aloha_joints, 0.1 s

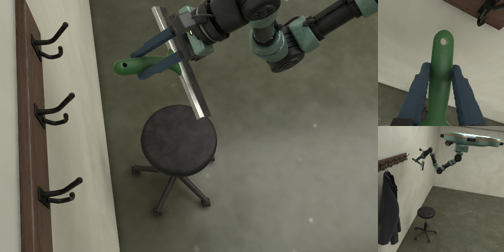R joints -5 42 -11 115 -7 -111 172, 598 80 1489, 75 -5 -66, 19 -94 28, 29. Torso joints 971. Camera 627 486 2102, -13 -40 -91, -98 20 6
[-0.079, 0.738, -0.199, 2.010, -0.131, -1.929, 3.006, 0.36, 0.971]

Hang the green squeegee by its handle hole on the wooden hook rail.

[-0.389, 0.815, 0.080, 1.931, -0.357, -1.851, 3.008, 0.00, 0.971]
